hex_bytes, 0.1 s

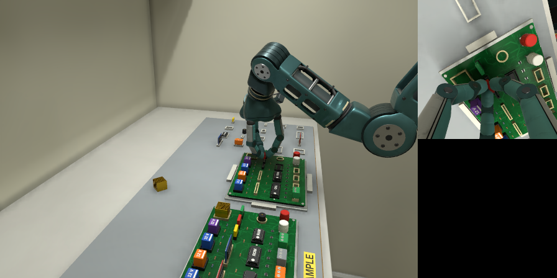R 136 337 723, 12 99 -4, 27 -7 -96, 3, tips 0 -8 151, 11 6 153, -8 4 150. Base. Camera 388, 0 38 92, 100 0 0

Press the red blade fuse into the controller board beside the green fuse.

804809807800800800D2980085C7B27A67CC7738687BF78E800800800
